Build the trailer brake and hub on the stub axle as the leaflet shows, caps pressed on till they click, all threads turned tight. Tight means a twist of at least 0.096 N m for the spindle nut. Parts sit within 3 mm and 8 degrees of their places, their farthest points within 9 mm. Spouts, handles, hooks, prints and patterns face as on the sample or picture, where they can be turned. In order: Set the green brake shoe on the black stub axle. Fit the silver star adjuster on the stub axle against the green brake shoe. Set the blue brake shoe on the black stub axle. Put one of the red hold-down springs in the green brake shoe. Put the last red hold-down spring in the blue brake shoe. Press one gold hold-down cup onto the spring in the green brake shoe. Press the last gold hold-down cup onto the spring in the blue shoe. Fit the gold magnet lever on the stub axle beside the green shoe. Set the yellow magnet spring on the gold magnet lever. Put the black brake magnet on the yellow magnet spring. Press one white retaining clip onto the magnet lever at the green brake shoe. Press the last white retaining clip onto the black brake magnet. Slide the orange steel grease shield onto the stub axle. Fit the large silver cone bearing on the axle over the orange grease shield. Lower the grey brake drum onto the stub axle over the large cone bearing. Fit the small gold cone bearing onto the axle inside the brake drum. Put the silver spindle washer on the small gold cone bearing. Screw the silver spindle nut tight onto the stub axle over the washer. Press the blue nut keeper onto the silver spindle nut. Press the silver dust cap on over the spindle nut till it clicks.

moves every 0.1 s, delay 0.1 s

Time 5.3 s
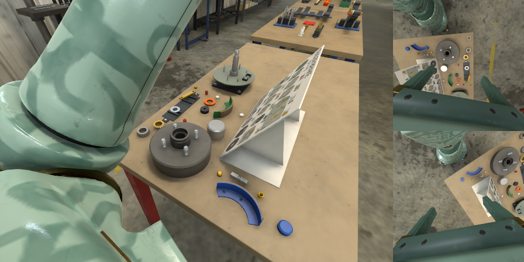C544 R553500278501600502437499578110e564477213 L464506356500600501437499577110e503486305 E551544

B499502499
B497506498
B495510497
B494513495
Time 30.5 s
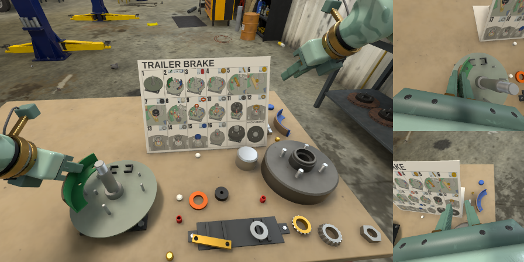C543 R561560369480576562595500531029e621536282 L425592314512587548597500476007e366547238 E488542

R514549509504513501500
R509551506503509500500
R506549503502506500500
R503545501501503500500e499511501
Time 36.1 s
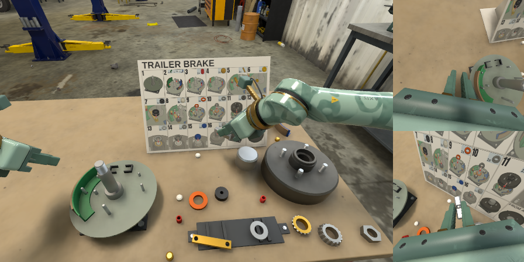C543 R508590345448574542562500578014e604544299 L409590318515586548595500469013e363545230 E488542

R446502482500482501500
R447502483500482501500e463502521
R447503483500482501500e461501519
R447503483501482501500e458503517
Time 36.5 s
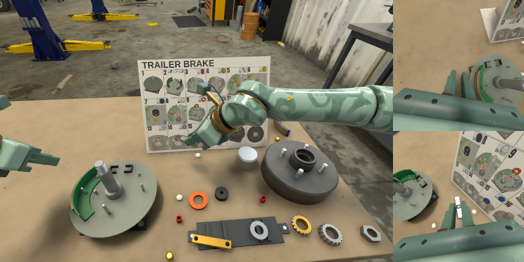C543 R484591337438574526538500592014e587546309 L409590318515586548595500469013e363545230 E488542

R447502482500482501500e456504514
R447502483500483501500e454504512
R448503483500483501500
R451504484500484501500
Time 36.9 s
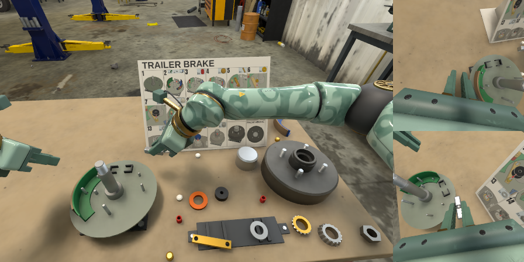C543 R463593330433574510515500599014e572547313 L409590318515586548595500469013e363545230 E488542

R456504486500485501500
R470507490501490500500
R485511495501495500500
R495508499
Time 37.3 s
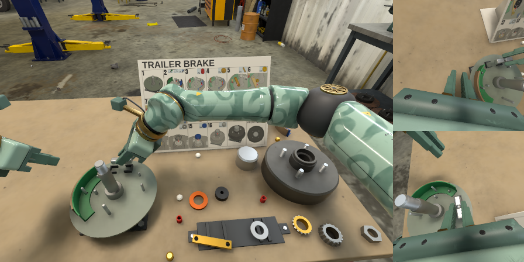C543 R445595324432573495493500600014e554550314 L409589318516586548595500469013e363545230 E488542

hold
hold
hold
hold
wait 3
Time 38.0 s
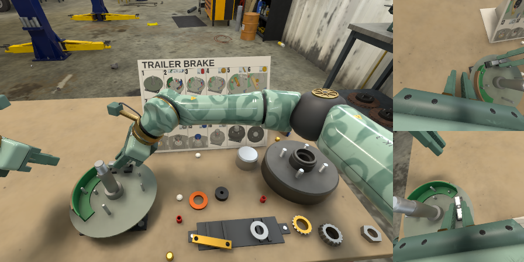C543 R443597323432573495492500600014e552551314 L409589318516586548595500469013e363545230 E488542

R500498499500499497500
R500498500500498493500
R500498500501497489500
R500499499501497488500
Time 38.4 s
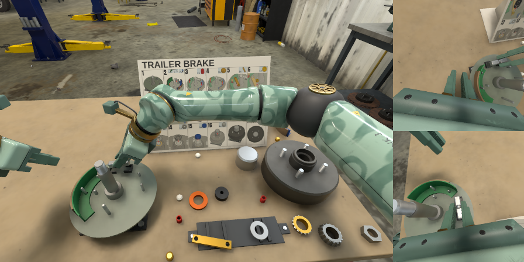C543 R443597323440580493489500599014e548547314 L409589318516586548595500469013e363545230 E488542

R501502499501498491500
R501505500501499495500
R501507500
R500507499
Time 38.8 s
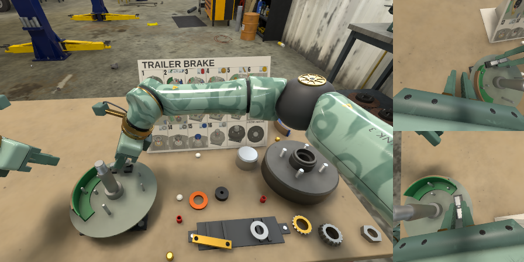C543 R443599323448585493487500599014e543545313 L409589318516586548595500469013e363545230 E488542

R500504499500500500500
hold
hold
R500499500499501505500
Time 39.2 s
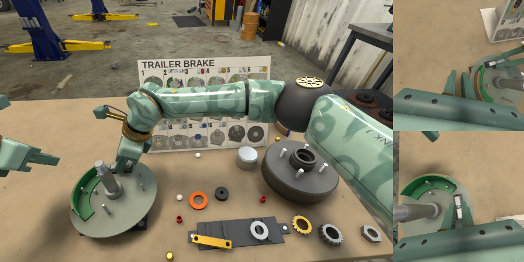C543 R443601323448585493487500599014e543545313 L409589318516586548595500469013e363545230 E488542

R500499500499503510500
R501499499499504512500
R500499499499503512500
R500501499
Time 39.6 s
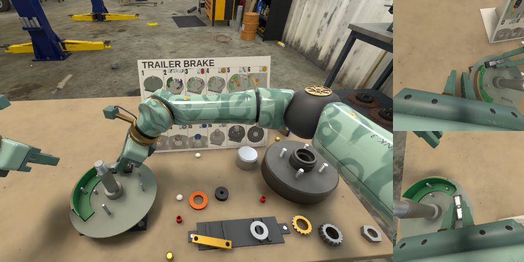C543 R443600323436577494491500600014e549550314 L409589318516586548595500469013e363545230 E488542

R500504500500501502500
R500506499
R500508499
R501508499
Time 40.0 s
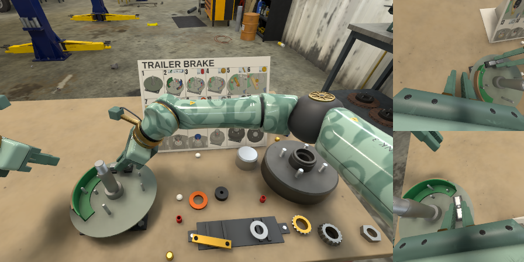C543 R443601324432573495492499600015e551553314 L409589318516586548595500469013e363545230 E488542

R501507499
hold
hold
R501502499
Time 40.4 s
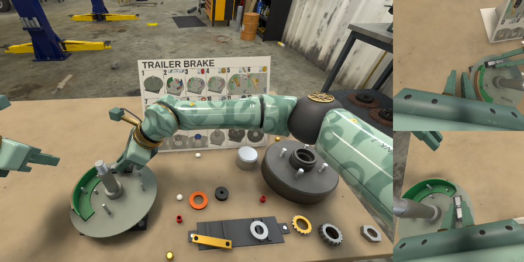C543 R443601324432573495493500600014e551553314 L409590318516586548595500469013e363545230 E488542

R501500498
R501501499
R501502499
R500504499
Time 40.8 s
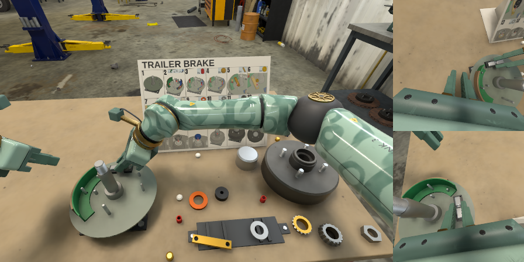C543 R443601323433574495493500600014e552553314 L409589318516586548595500469013e363545230 E488542

R500506499
hold
R501506500
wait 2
R500503500
R499500500
R499499500
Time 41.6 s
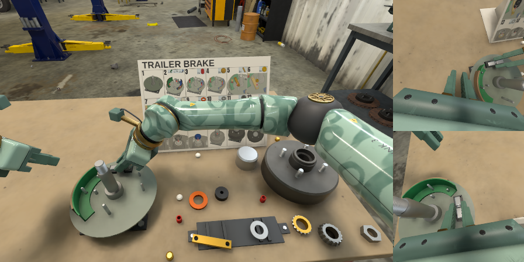C543 R443601323432573495493500600014e551553314 L409589318516586548595500469013e363545230 E488542

R499500500
R500501499
R501503499
R501505500
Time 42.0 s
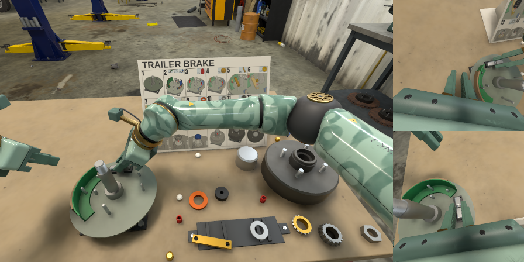C543 R442601323432573495493500600014e551553314 L409589318516586548595500469013e363545230 E488542

R502506500
hold
R502506500
hold
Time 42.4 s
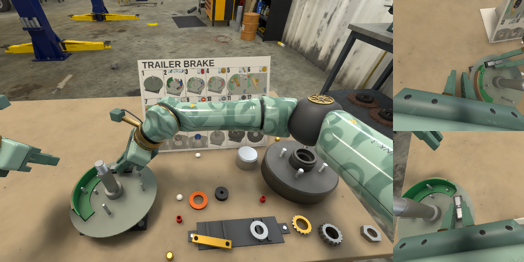C543 R443602324431573495493500600014e552554314 L409589318516586548595500469013e363545230 E488542

R501505499
hold
R501504499500500498510
R500502500500499498506
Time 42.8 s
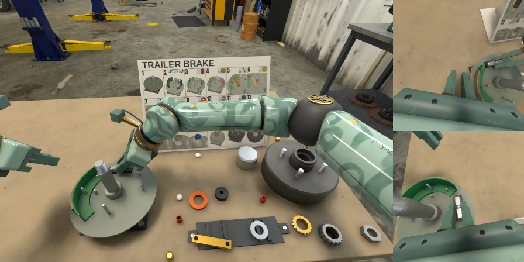C543 R443602323432573495493500600014e552554314 L409589318516586548595500469013e363545230 E488542

R500497500
R501489500500501499500
R504484500500503500500
R518482503500506499500
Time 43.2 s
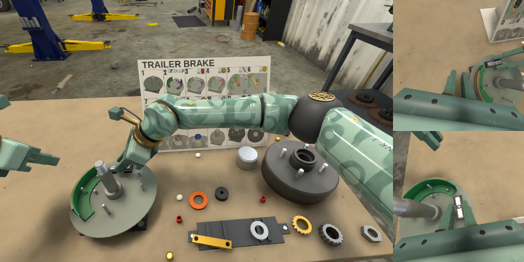C543 R444599324433574496494500600020e552552314 L409589318516586548595500469013e363545230 E488542

R534483506500510498500
R546487507500513498500
R551492508500514498500
R553495509499514498500
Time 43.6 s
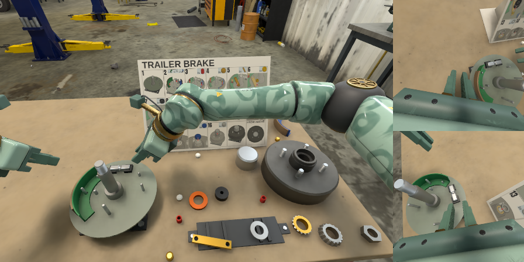C543 R462593327435575508512500599020e570545314 L409589318516586548595500469013e363545230 E488542

R553496510499514498500
R553496510499514497500
R553496511499515497500e541490484
R553496513499515497500e539491482
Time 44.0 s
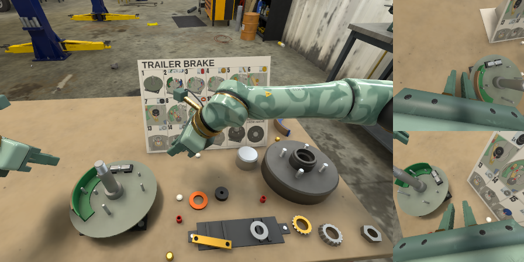C543 R485591332441578521534500594020e589542308 L409589318516586548595500469013e363545230 E488542

R553496514499514497500e537494480
R553497516499514498500e535495478
R552497517499515498500
R551497518499515498500
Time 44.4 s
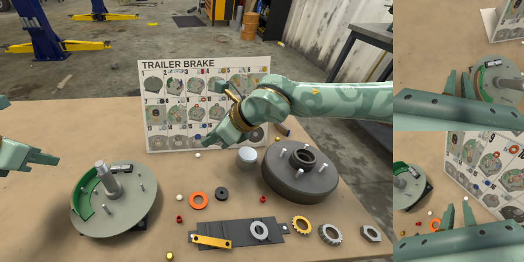C543 R508590339449580532554500584020e605540298 L409590318516586548595500469013e363545230 E488542

R551496521498515497500
R550496522498515497500
R549496523499515498500
R548496525499514498500
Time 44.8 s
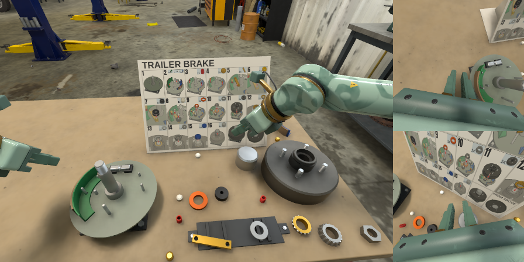C543 R531588349460582541572500570020e615540289 L409590318516586548595500469013e363545230 E488542

R548496527498514498500
R547497528498515498500e506495492
R546497529499515498500
R545497529499515499500
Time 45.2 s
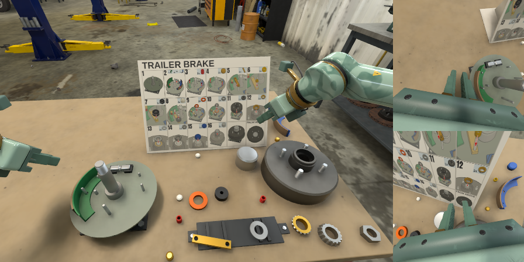C543 R549587361470584546584500555020e618539286 L409590318516586548595500469013e363545230 E488542

R545501529498515499500
R543509528498515498500
R539519525499515498500
R529530518499514499500
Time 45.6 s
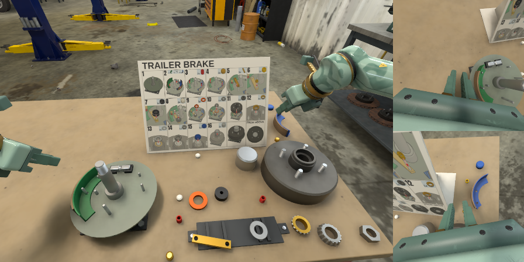C543 R568590374482586549594501534020e618539285 L409590318516586548595500469013e363545230 E488542

R518536511499512499500
R509531506499509499500
R502521501500506499500
R500510499
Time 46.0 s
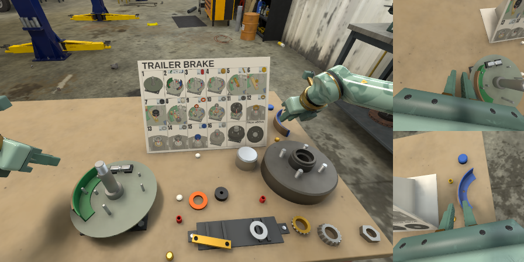C543 R575604378490587549598501518020e616544288 L409590318516586548595500469013e363545230 E488542

hold
hold
hold
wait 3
R499503507e495498506
